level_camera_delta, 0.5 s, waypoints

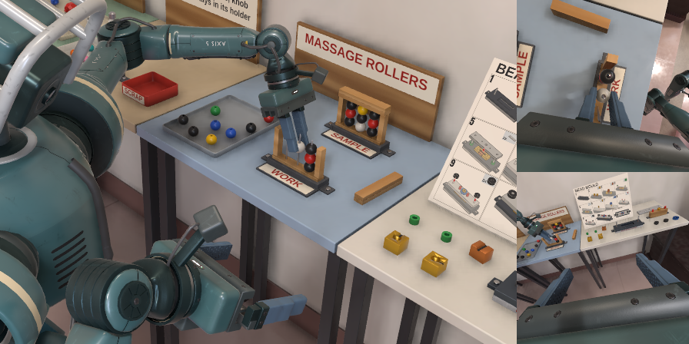R 22 547 619, 65 42 63, 69 0 -72, 110. L 112 747 1250, 28 92 -28, -69 -1 -72, 22. Base. Camera 820, 2 55 84, 100 -4 0

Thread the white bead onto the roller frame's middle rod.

L499531499500500500478 B500500500
